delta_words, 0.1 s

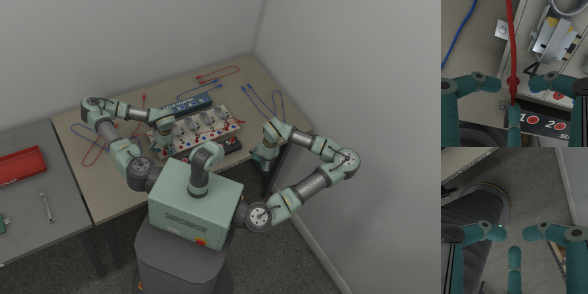R 334 1354 883, 0 100 0, 89 0 -46, 24, tips 0 -20 132, 17 10 132, -17 10 132. L -88 1485 1005, 0 100 1, 19 -1 98, 39, tips 0 28 133, 23 -14 132, -23 -14 132. Base. Camera 1540, 9 81 57, 99 -11 0

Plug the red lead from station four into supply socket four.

R near 1 tipaway 0 open 1t500500500i501500500m500500500 L left 1 up 23 tipaway 0 close 3t500493499i496502500m504502500 B500500500
